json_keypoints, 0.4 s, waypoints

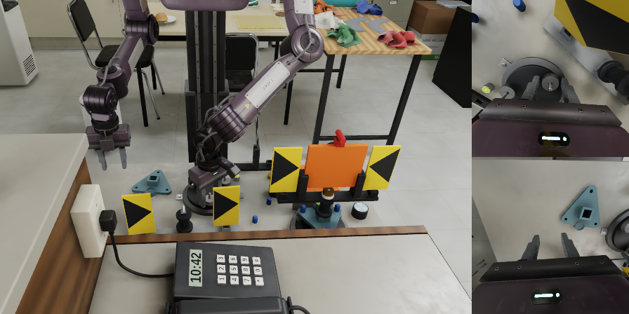R 311 -269 112, 0 0 -100, -10 100 0, 44. L 391 1 43, -1 0 -100, 64 -77 0, 44. Base. Camera 1193 -2 764, -81 7 -58, 7 100 3
{"right": {"points": [311.5, -269.7, 231.7, 314.2, -301.1, 111.6, 308.0, -237.7, 111.8]}, "left": {"points": [391.2, 1.5, 163.0, 411.3, -23.3, 42.9, 369.9, 26.0, 43.1]}, "base": [0.0, 0.0, 0.000]}

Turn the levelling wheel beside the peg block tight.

{"right": {"points": [311.0, -269.6, 231.6, 314.3, -300.8, 111.5, 307.3, -237.4, 111.8]}, "left": {"points": [390.5, 0.5, 162.8, 422.8, 0.0, 42.8, 358.4, 1.3, 42.8]}, "base": [-0.2, 0.2, 0.000]}
